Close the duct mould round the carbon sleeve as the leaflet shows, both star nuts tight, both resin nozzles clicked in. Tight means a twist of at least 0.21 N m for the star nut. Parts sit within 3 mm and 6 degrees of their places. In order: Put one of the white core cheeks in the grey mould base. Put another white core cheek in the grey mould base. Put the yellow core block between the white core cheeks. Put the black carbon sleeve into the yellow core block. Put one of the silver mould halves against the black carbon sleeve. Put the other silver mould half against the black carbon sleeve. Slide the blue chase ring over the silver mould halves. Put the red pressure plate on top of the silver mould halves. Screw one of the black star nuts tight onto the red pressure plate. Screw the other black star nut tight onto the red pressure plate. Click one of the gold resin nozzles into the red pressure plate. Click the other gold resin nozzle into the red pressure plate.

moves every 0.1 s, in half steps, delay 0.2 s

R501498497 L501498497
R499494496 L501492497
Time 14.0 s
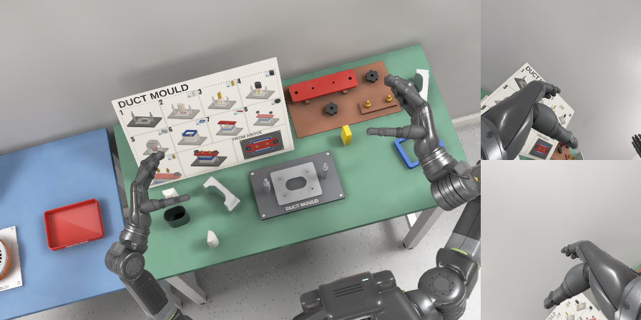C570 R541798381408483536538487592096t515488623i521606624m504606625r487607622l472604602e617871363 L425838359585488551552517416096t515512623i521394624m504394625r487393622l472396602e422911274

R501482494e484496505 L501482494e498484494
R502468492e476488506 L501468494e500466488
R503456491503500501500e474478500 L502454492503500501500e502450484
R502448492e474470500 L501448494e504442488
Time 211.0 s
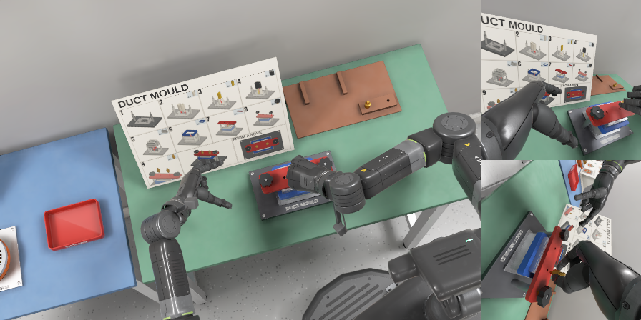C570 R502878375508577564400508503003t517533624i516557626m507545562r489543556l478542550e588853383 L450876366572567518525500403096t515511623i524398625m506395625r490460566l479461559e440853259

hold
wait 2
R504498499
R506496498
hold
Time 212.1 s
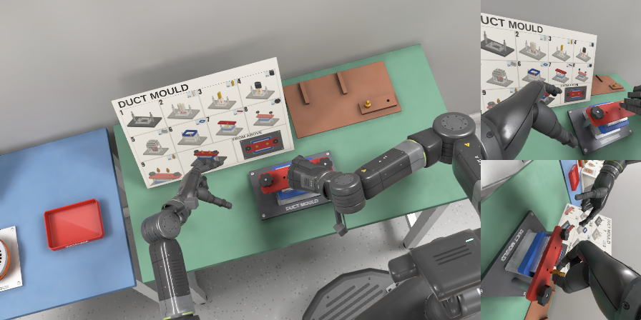C570 R502878375508576564400508503003t517533624i516557626m507545562r489543556l478542550e588853383 L450876366572567518525500403096t515511623i524398625m506395625r490460566l479461559e440853259

R507500496502500513500
hold
hold
hold
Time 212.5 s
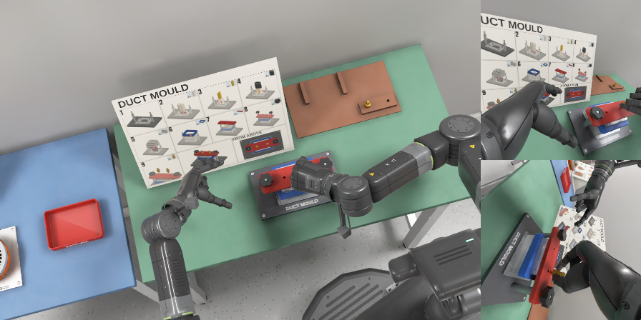C570 R503878375501576565400498503003t517533624i516557626m507545562r489543556l478542550e592855382 L450876366572567518524500403096t515511623i524398625m506395625r490460566l479461559e440853259

hold
R502498499504500502500
R501500497
R502502496
R503502498
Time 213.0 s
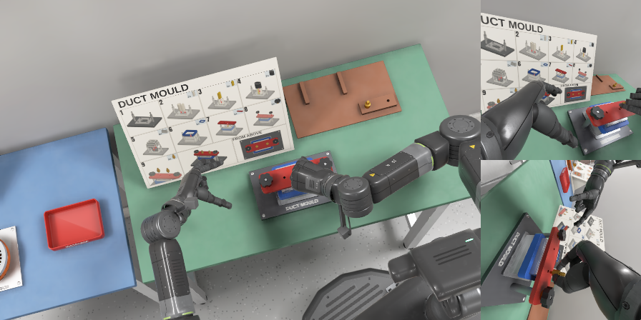C570 R502878375500575566400497503003t517533624i516557626m507545562r489543556l478542550e593856382 L450876366572567518525500403096t515511623i524398625m506395625r490460566l479461559e440853259

R503502501
R503502501
R502504499
R503504498
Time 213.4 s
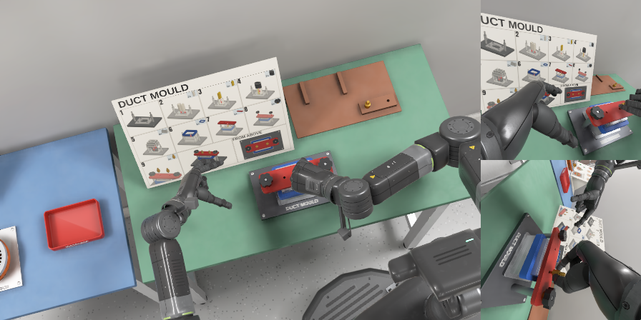C570 R502879374500575566400497503003t517533624i516557626m507545562r489543556l478542550e593856382 L450876366572567518524500403096t515511623i524398625m506395625r490460566l479461559e440853259

R503506498
R503508501
R503510501t501510497i502489496
R503512501500500500500t501511497i502487495
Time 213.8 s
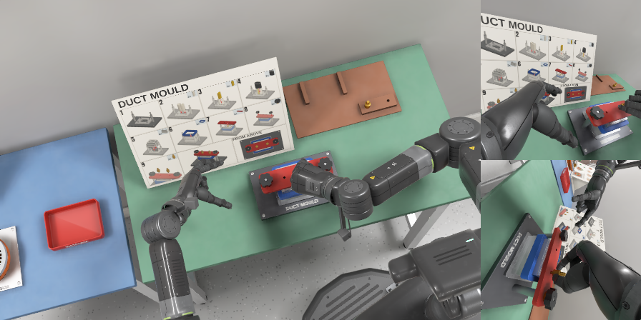C570 R502880374500575566400497503003t516533624i516557626m507545562r489543556l478542550e593857382 L450876366572567518525500403096t515511623i524398625m506395625r490460566l479461559e440853259

Rt503513496i503485494
Rt503513496
Rt502506499i501496499m500500501r500500501l501500501
Rt500502500m500499503r500499503l501499503
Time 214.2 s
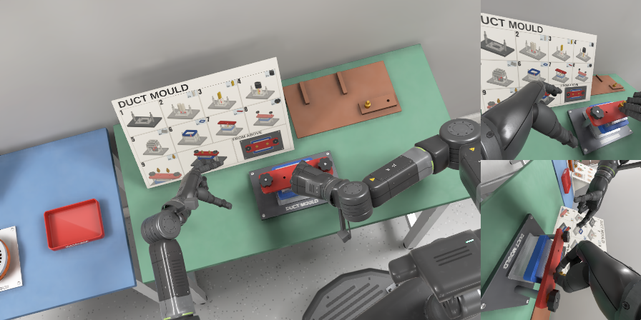C570 R502882373499575566400496503000t516537623i517551624m507545562r489543556l478542550e593858381 L450876366572567518525500403096t515511623i524398625m506395625r490460566l479461559e440853259

Rm500499505r500498504
R503498505t499502500i500496499l500499503
R503490505t500503499m500500503r500499503l500499502
R505486504
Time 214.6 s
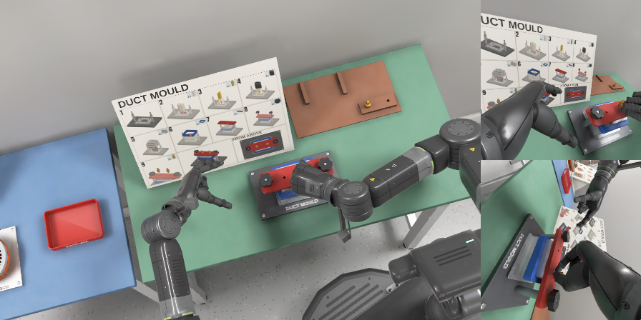C570 R502882373499575566400496503000t516538623i517551624m507544566r490542559l479541553e593858381 L450876366572567518524500403096t515511623i524398625m506395625r490460566l479461559e440853259

R504486502t500504499i501496499m500500502l501500501
Rt500505499i501495499m500500501
Rt499499501i499502501m500499506r500499505l501499505
Rt499502501i499501501
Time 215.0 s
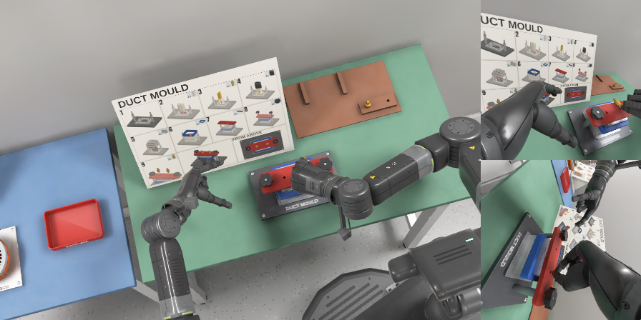C570 R502880374500575566400497503000t516538623i517550624m506544569r490541561l478540555e593857382 L450876366572567518524500403096t515511623i524398625m506395625r490460566l479461559e440853259

hold
Rt500504500
Rt500504500
Rt501509497i502490497m500500499r500500499l500501499
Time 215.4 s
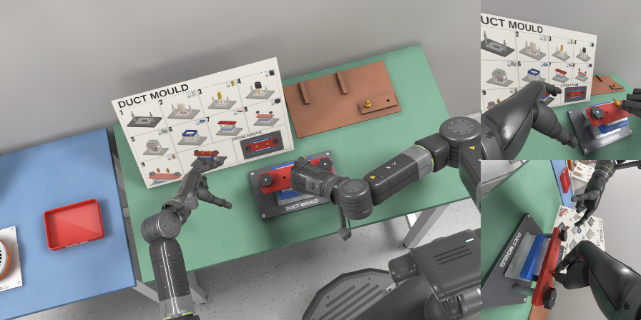C570 R502879374500575566400497503000t515539625i516552626m506543574r490540566l479539560e593857382 L450876366572567518525500403096t515511623i524398625m506395625r490460566l479461559e440853259

Rt502516494i503483493m500500497r500500497l500500497
R503496501t501512495i502486495r500500498l501500498
R501482504493500500500t501505498i500495498m500500499
R500470512481498500500t500491500i498510501m500500501r500500501l500500501
R500470519462496501500t501483500i499520501m500500503r500500502l500500502
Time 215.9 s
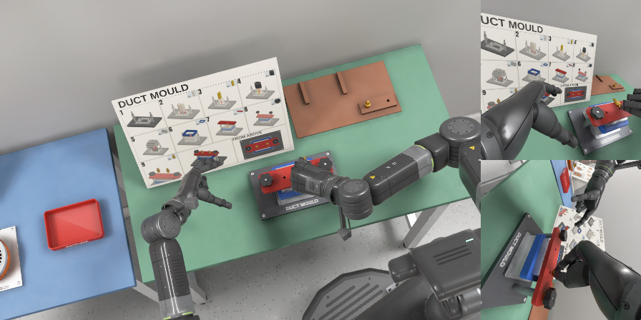C570 R502879374500575566400497503000t515541624i518550625m507543572r490540564l479539558e593857382 L450876366572567518525500403096t515511623i524398625m506395625r490460566l479461559e440853259

R502484525445496500500t500484500i498522502
R504492528432496499500i498519500
R504496528428494499500i499507499
R502496529426494500500
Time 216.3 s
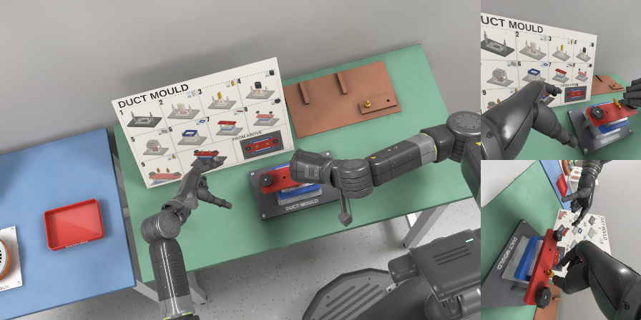C570 R502876377499588548400498502012t515527624i516564627m507543574r490540565l479539559e596853384 L450876366572567518525500403096t515511623i524398625m506395625r490460566l479461559e440853259

R502500529425494501500
R501502528425494501500
R501504528426494500500t501501500
R500502526429494501500
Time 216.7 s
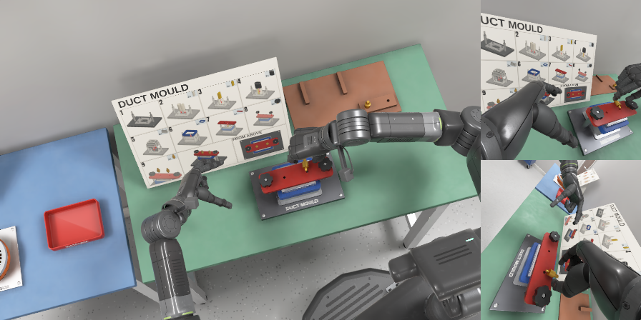C570 R502876381499600500400499499020t514522624i515571626m507543574r490540566l479539559e601851386 L450876366572567518525500403096t515511623i524398625m506395625r490460566l479461559e440853259

R501504523433494500500
R502504518445496500500
R500504512460496500500
R502502506477498501500
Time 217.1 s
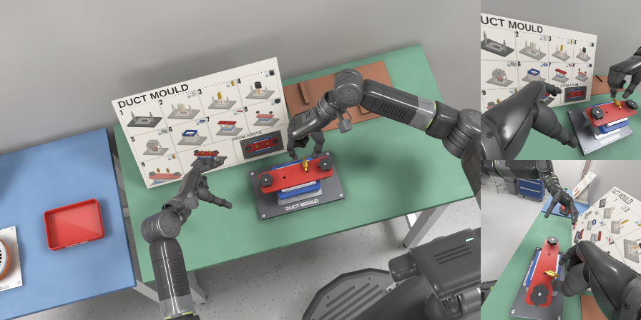C570 R502877385500589454400498495019t515523624i515571626m507543574r490540566l479539559e596853384 L450876366572567518525500403096t515511623i524398625m506395625r490460566l479461559e440853259

R502500503487498502500
R503500501493500500500
hold
hold
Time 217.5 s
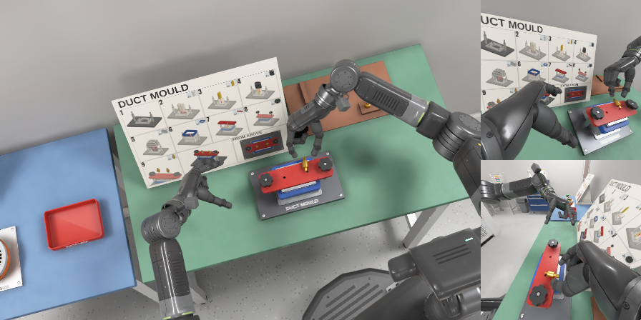C570 R502877386501577436400496494019t515523624i515571626m507543574r490540566l479539559e592854383 L450876366572567518525500403096t515511623i524398625m506395625r490460566l479461559e440853259

R503498501
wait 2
R502508492
R502518482
R504526476
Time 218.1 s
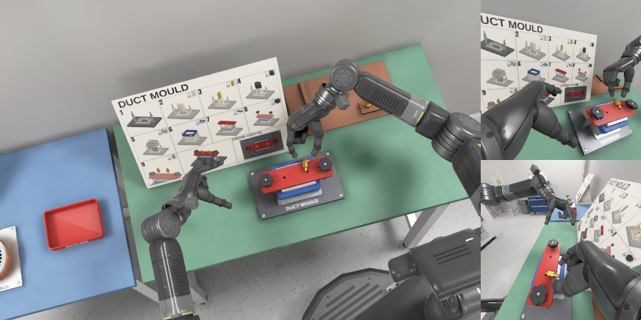C570 R502877386501576435400497494019t515523624i515571626m507543574r490540566l479539559e592854383 L450876366572567518525500403096t515511623i524398625m506395625r490460566l479461559e440853259

R503524479501500497500
R502518484
R501510490
hold
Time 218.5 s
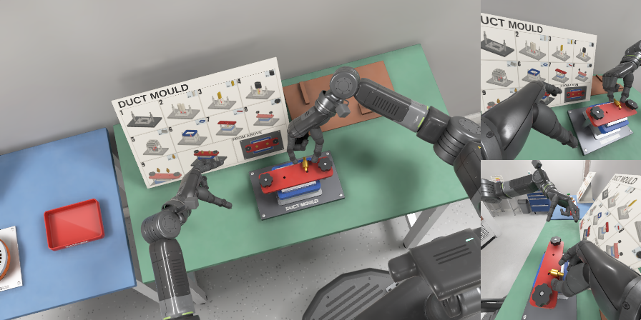C570 R502882383502576435400497494019t515523624i515571626m507543574r490540566l479539559e593857382 L450876366572567518524500403096t515511623i524398625m506395625r490460566l479461559e440853259

R502504496t499500500
Rt498500500
Ri500500499
Rt497500500i500499499
R503502498496500501500
R503500501486500500500
R502500503475500497500t497500500i500501500
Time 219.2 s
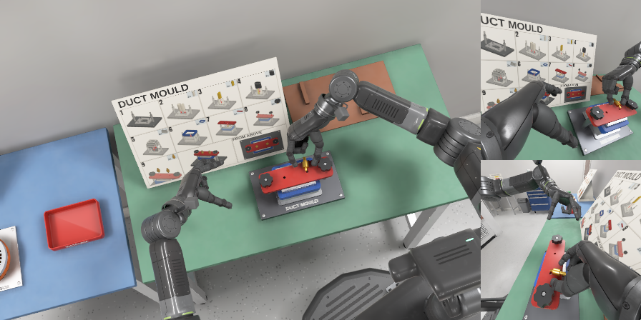C570 R502883382502576435400498494019t517523624i515571625m507543574r490540566l479539559e593857381 L450876366572567518524500403096t515511623i524398625m506395625r490460566l479461559e440853259

R501502502466500498500t497499500
R501504502460500497500
R501506502460500497500t498499500
R501508502465500497500
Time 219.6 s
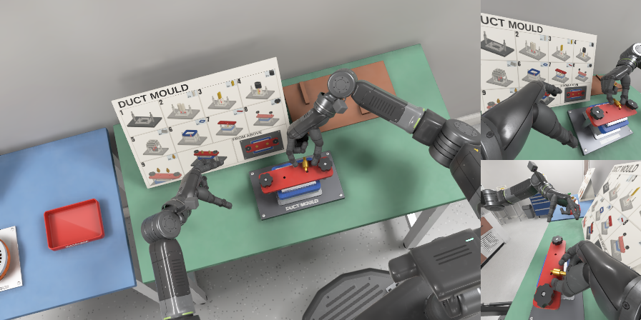C570 R502883382503566425400499495018t515524624i515571625m507543574r490540566l479539559e590858380 L450876366572567518525500403096t515511623i524398625m506395625r490460566l479461559e440853259

R503506501470500498500i500499500
R503504498480500499500
R503502498
Rt498499501
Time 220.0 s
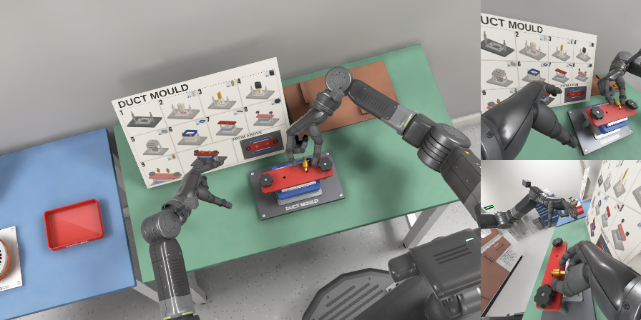C570 R502883382504545411400500495019t515523624i515571625m507543574r490540566l479539559e583858378 L450876366572567518525500403096t515511623i524398625m506395625r490460566l479461559e440853259

hold
hold
R502502499t499503500i500499500
R502504499t500507499i500497500
hold
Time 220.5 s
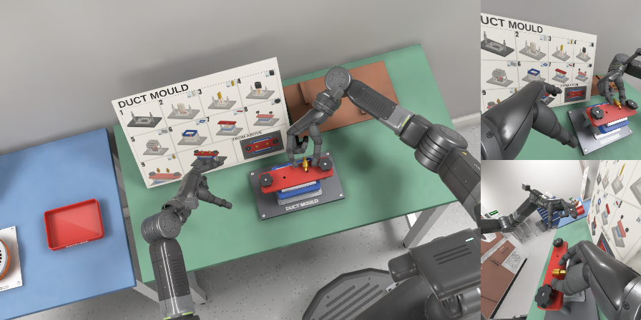C570 R502883382505541409400500495018t515524625i515571625m507543574r490540566l479539559e582858378 L450876366572567518525500403096t515511623i524398625m506395625r490460566l479461559e440853259

Rt499507499i500496500
hold
Rt499503500i500496500
Rt498503500i499496500
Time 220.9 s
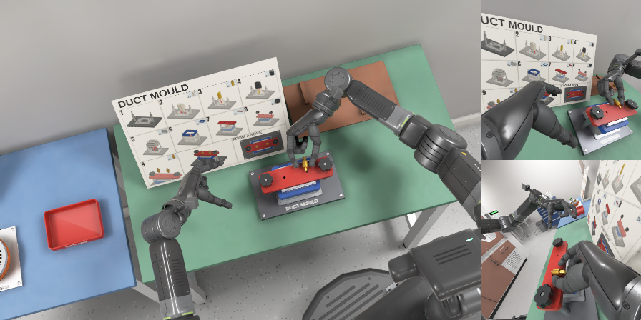C570 R502884382505541409400500495010t516530624i516568625m507543574r490540566l479539559e581858378 L450876366572567518525500403096t515511623i524398625m506395625r490460566l479461559e440853259

Rt498504500
Ri500495500
Rt499504500i500495500
Rt499504500i500494500
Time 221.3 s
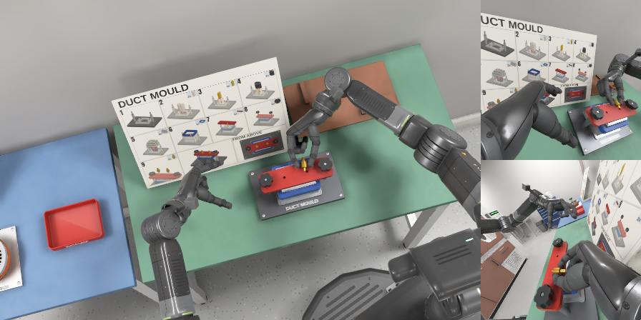C570 R502884382504541409400499495006t516533625i515565626m507543574r490540566l479539559e581858378 L450876366572567518525500403096t515511623i524398625m506395625r490460566l479461559e440853259

Rt499501499i500498499
Rt499506498i501493498m500500499r500500499l500500499
Rt500512495i502487495m500500497r500500497l500500498
Rt500516494i502484494l501500497
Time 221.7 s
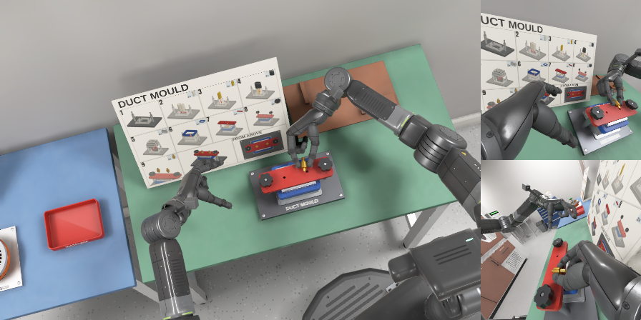C570 R502884382504541409400499495004t516534625i515562626m507543574r490540566l479539559e581858378 L450876366572567518525500403096t515511623i524398625m506395625r490460566l479461559e440853259

R504498499t500518494i502483494m500500497r500500497
R504496499m500500497r500500497l501501497
R503488501t501518494i503484494m500500497
R502476499t500512496i502488496m500500497r500500497l500500498
